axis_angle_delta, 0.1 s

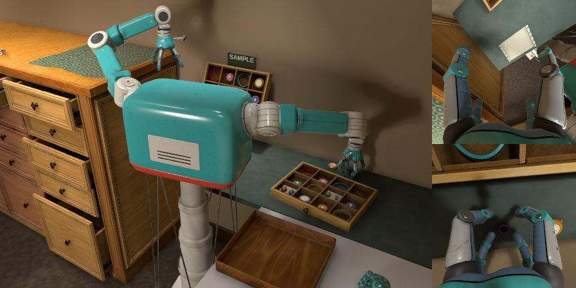R 453 -563 30, 0 1 -100, 93 38 0, 52, tips 0 -32 123, 32 0 123, 0 32 123, -33 0 123. L 385 289 461, 0 0 -100, 0 -100 0, 126, tips 0 73 123, 73 0 123, 0 -73 123, -73 0 123. Base. Camera -1109 -564 1021, 80 33 -50, 37 -93 -2

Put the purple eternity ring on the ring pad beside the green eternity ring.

right position: 0.0 -0.1 -1.5; rotation: -0.93 -0.20 0.30 0.1; gripper: 5.2; thumb: 0.0 0.0 0.0; index: 0.0 0.0 0.0; middle: 0.0 0.0 0.0; ring: 0.0 0.0 0.0
left position: 0.0 0.0 0.0
base: 0.0 0.0 0.0
